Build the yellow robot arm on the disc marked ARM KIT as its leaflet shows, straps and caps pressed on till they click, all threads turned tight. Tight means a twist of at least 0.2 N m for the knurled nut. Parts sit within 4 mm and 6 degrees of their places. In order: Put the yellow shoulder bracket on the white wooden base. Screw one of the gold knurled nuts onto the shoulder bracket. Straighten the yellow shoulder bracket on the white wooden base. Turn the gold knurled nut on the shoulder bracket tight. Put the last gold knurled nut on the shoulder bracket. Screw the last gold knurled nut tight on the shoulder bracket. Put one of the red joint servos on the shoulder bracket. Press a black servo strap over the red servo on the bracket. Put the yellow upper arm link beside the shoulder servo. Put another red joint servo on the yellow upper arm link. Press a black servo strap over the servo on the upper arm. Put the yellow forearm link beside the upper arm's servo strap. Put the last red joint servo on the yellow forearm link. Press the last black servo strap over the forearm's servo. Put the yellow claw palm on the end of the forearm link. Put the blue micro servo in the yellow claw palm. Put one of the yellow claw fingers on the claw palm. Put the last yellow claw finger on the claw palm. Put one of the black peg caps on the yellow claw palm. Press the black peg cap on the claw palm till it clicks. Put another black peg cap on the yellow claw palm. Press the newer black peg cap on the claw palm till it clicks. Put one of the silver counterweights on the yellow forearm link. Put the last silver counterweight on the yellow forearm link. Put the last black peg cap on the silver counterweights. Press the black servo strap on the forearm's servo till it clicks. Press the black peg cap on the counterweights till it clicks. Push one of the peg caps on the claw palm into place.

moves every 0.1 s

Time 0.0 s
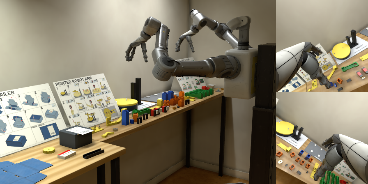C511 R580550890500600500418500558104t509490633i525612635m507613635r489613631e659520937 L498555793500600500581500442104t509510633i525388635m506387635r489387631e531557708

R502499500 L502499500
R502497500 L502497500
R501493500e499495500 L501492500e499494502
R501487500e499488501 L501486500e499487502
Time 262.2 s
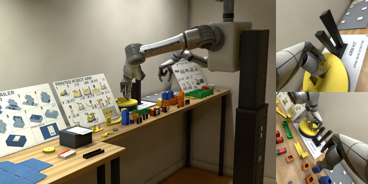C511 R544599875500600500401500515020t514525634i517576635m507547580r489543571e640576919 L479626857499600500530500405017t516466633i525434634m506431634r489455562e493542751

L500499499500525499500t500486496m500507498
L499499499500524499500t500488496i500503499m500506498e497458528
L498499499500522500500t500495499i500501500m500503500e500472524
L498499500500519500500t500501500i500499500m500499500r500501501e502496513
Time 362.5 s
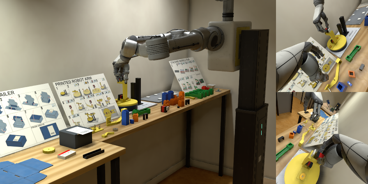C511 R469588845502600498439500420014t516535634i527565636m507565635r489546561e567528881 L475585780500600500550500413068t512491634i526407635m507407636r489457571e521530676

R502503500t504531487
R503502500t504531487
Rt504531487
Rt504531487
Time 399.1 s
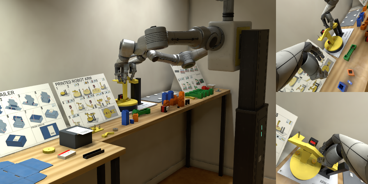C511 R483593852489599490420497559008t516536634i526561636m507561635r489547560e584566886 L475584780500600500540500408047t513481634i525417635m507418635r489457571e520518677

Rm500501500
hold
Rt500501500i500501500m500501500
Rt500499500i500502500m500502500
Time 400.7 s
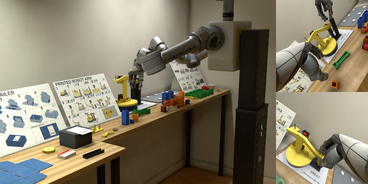C511 R503586862492599491412497548022t515532634i526570636m507570635r489544571e596567900 L498600799500600500555500416062t512488634i525410635m507410635r489457571e516548687

R555514529503489497500e549510535 L546529537500492500500
R554514528503489497500e551507533 L546529536500492500500
R554514527502489497500e554504531 L546529537500492501500
R555513528502489497500e558501529 L546528537499491501500
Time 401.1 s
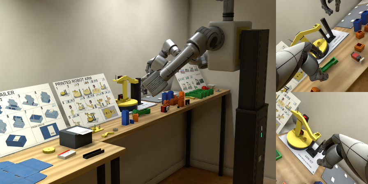C511 R526592874496600495406498533022t515532634i526570636m507570635r489544571e618571914 L517612815500600501565501424062t512488634i525410635m507410635r489457571e519576706

R553512527502489498500e558497526 L545528536499491500500
R549512525502490498500 L543527534499492500500
R542511521502492498500 L538524530500494500500
R534509517502493498500 L531520525500495500500
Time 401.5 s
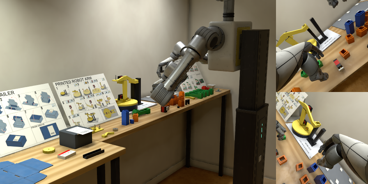C511 R545597885499600498402499520022t515532634i526570636m507570635r489544571e643570923 L535623829500600500573500432062t512488634i525409635m507410635r489457571e530596727

R526506513501494499500 L524517518500496500500
R520504509501496499500 L518513513500497500500e512510519
R514503506501497499500 L511510508500498500500e507505512
R510502504 L505509503e504503505
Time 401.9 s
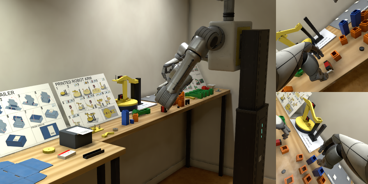C511 R553599889500600500401500514022t515532634i526570636m507570635r489544571e655567926 L541629835500600500576500435062t512488634i525409635m507410635r489457571e536601736

R507501503500499500500 L502508500e503502500
R505500501500499500500 L501506499e501501499
R503500500 L501503499e500500499
R502500500 L500501499e500499500
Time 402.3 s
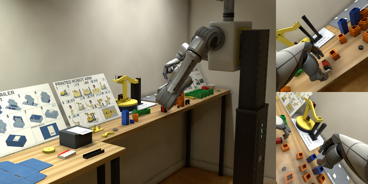C511 R555599890500600500401500513022t515532634i526570636m507570635r489544571e658566927 L542632835500600500576500435062t512488634i525409635m507410635r489457571e537602736

L500500499e500499500
hold
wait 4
R500499498 L500500498
R500500497
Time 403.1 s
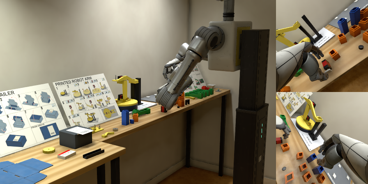C511 R555600890500600500401500513022t515532634i526570636m507570635r489544571e658566927 L541632835500600500576500435062t512488634i525409635m507410635r489457571e537602735

hold
L500499499
hold
L500500499500499501500
L500505499
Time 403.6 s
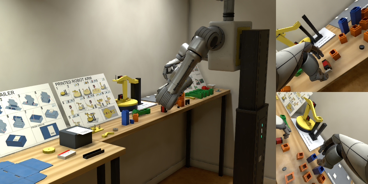C511 R555600889500600500401500513022t515532634i526570636m507570635r489544571e658566926 L541632834499600500577500436062t512488634i525409635m507410635r489457571e537602735

L500509499501499500500
L500510499501499500500
L500508499
L500506499
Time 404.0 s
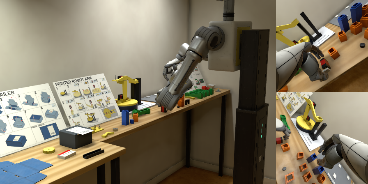C511 R555600889500600500401500513022t515532634i526570636m507570635r489544571e658566926 L541636835499600500577501437062t512488634i525409635m507410635r489457571e539603734

L500504499t500497500i500502500m500502500
Lt501494500i500505500m500505500
L501500499
Lt501496500i500505500m500505500
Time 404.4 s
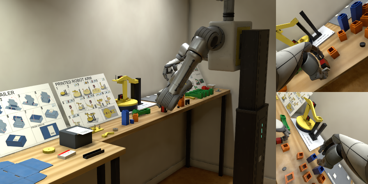C511 R555600889500600500401500513022t515532634i526570636m507570635r489544571e658566926 L541637835499600500577501437052t513483634i525414635m507414635r489457571e539603734

Lt500497500i500505500m500505500
Lt500497500i500505500m500505500
Lt500501500i500505500m500499500
Lt500494500i500502500m500502500
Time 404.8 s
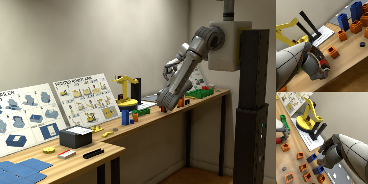C511 R555600889500600500401500513022t515532634i526570636m507570635r489544571e658566926 L541637835499600501577501437049t513483634i525419636m507417635r489457571e539603734

Lt501480497i499507499m500509498r500500497
Lt503468492i499513497m500514496
Lt503468491i499516496m499515495r500500497
L500498499t503467491i498518496m499517495r500500497
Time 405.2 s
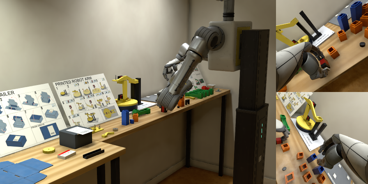C511 R555600889500600500401500513022t515532634i526570636m507570635r489544571e658566926 L541637835499600500577501437044t514479634i526419635m507418635r489456568e539603734

L500491499t503468491r500500497
L498482500t503468491r500500497e492496507
L492473505t503467490r500499497e486492513
L483467511t503467490r500499497e482490519
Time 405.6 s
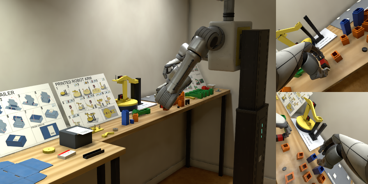C511 R555600889500600500401500513022t515532634i526570636m507570635r489544571e658566926 L538629836499600501577501437044t514479634i525419635m506419635r489456564e536602736

L474461517500499500500t503467490r500499497e478486526
L468457521t503468490r500499498e475482530
L466454522500499500500t502468491e474479532
L466454522500499500500t502468491r500498499e475477532
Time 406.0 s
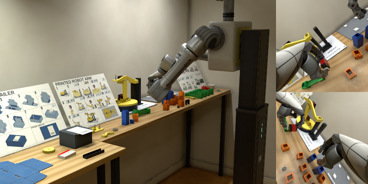C511 R555600890500600500401500513022t515532634i526570636m507570635r489544571e658566926 L524611846500600500578500438044t514479634i525419635m506419635r489455561e526594748

L465453522500499500500t502467491e476474532
L465454522500499500500t502467491e477472531
L465454523500498501500t502467491e478470530
L464456523t502467491e480469528
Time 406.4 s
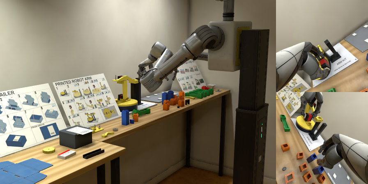C511 R555600889500600500401500513022t515532634i526570636m507570635r489544571e658566926 L509591856500600500580500439044t514479634i525419635m506419635r489453560e516583761

L464464523t502467491e483471524
L465474522501499500500t502467491e487475521
L467485520t502467491e491481516
R500498499 L472495517501499501500t502467491e495487512
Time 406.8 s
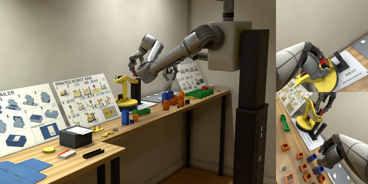C511 R555600890500600500401500513022t515532634i526570636m507570635r489544571e658566926 L494582866500600499580499440044t514480634i525419635m506419635r489453560e510571771

L480502511t502467491e498493507
L488507506501499501500t502467491e500498503
L495509502t502467491
L499508500t502467491
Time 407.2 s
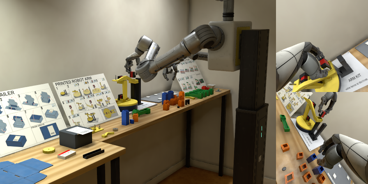C511 R555600890500600500401500513022t515532634i526570636m507570635r489544571e658566926 L489585869500600500581500441044t514480634i525419635m506419635r489453560e510570773

L500506499t502467491
L500504498t502467491
L501502498t501467491
L501501499t501467491
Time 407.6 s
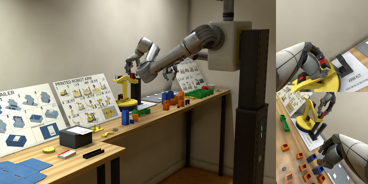C511 R555600890500600500401500513022t515532634i526570636m507570635r489544571e658566926 L489587869500600500581500441044t514480634i525419635m506419635r489453560e510571772

Lt501467491
Lt501467491
Lt501467491
Lt501467491
L500499498t501467491
L500499497500500499500t501467491
L501500497501499498500t501467491
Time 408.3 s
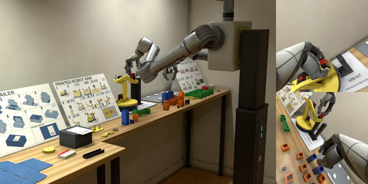C511 R555600890500600500401500513022t515532634i526570636m507570635r489544571e658566927 L489587869500600500581500441044t514480634i525419635m506419635r489453560e510571772

L501502498t501467491
L500503499t501467491
L500503499t501467491
L501504498t501467491
